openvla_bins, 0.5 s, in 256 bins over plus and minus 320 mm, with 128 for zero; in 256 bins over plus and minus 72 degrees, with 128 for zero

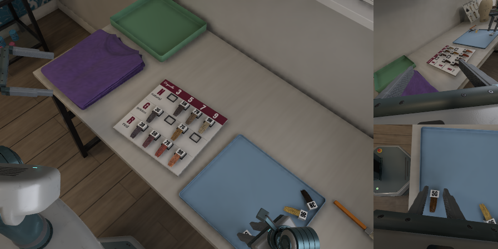R 184 322 1042, -30 19 94, 78 -52 35, 42. L -434 -160 1095, 92 4 40, 14 90 -41, 128. Base. Camera 1103, 2 -54 -84

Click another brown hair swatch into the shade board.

128 133 135 128 128 128 83 128 128 128 128 128 128 255 128 128 128
